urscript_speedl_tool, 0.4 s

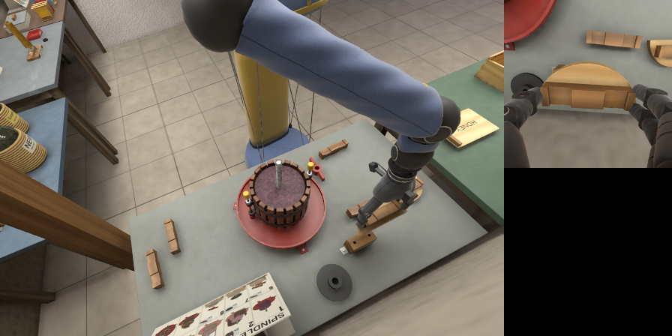R 319 710 292, 5 99 -11, 91 0 41, 126, tips 0 -75 177, 15 74 179, -15 74 178. Base. Camera 1631, -9 82 56, 99 11 0

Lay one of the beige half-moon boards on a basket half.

speedl(in_tool([0.187, -0.075, -0.155, 0.01, 0.01, 0.11]), a=5)
rq_move(68)
set_thumb([0.000, 0.000, 0.000])
set_index([0.000, 0.000, 0.000])
set_middle([0.000, 0.000, 0.000])
set_base([0.000, 0.000, 0.000])
